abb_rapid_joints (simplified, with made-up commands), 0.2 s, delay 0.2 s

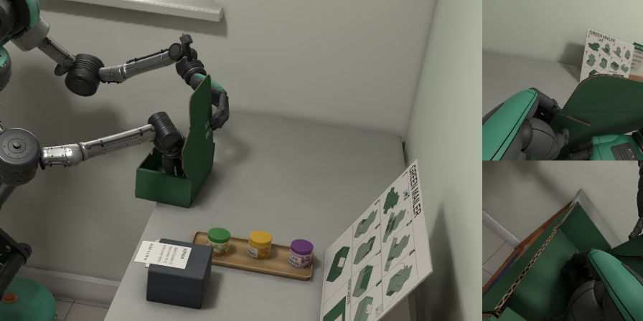R joints 66 27 -57 76 81 -65 -56, 587 -37 17, 19 1 -98, 5 100 2, 70, tips 15 3 124, 19 86 125, 4 89 125, -13 90 122, -28 90 109. L joints 47 22 -19 89 63 -62 39, 630 62 156, -3 -83 -56, -100 3 1, 4, tips 13 -44 120, 20 -61 125, 4 -64 125, -13 -66 121, -28 -60 109. Torso joints 222. Base. Camera 842 -1755 975, -6 89 -45, 99 12 11
T_ROB_R: MoveAbsJ [65.9,26.7,-57.4,76.2,81.2,-65.1,-55.8], v10, fine, tool0;
T_ROB_R: g_MoveTo 69.9;
T_ROB_R: Set_thumb [14.7,2.7,123.7];
T_ROB_R: Set_index [18.9,86.5,125.3];
T_ROB_R: Set_middle [4.2,88.5,125.0];
T_ROB_R: Set_ring [-12.6,89.7,121.6];
T_ROB_R: Set_little [-27.5,90.1,108.9];
T_ROB_L: MoveAbsJ [46.8,22.1,-19.4,89.4,62.8,-62.3,39.3], v10, fine, tool0;
T_ROB_L: g_MoveTo 3.5;
T_ROB_L: Set_thumb [13.0,-43.8,120.3];
T_ROB_L: Set_index [20.0,-61.0,124.6];
T_ROB_L: Set_middle [3.5,-63.7,125.0];
T_ROB_L: Set_ring [-12.7,-66.4,121.2];
T_ROB_L: Set_little [-27.5,-60.4,109.5];
Set_torso [221.6];
Set_base [0.0,0.0,0.0];

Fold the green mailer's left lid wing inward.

T_ROB_R: MoveAbsJ [65.7,26.0,-58.2,75.0,80.6,-65.1,-56.2], v40, fine, tool0;
T_ROB_R: g_MoveTo 69.1;
T_ROB_R: Set_thumb [15.4,4.5,123.9];
T_ROB_R: Set_index [20.7,89.2,125.6];
T_ROB_R: Set_middle [4.1,88.7,125.0];
T_ROB_R: Set_ring [-12.6,89.5,121.5];
T_ROB_R: Set_little [-27.5,90.6,108.8];
T_ROB_L: MoveAbsJ [45.8,23.2,-18.4,90.2,64.0,-62.8,38.7], v40, fine, tool0;
T_ROB_L: g_MoveTo 7.0;
T_ROB_L: Set_thumb [13.6,-41.2,120.3];
T_ROB_L: Set_index [20.1,-63.6,124.4];
T_ROB_L: Set_middle [3.7,-66.9,124.4];
T_ROB_L: Set_ring [-12.7,-69.3,120.8];
T_ROB_L: Set_little [-27.7,-64.0,109.5];
Set_base [0.0,-0.1,0.0];
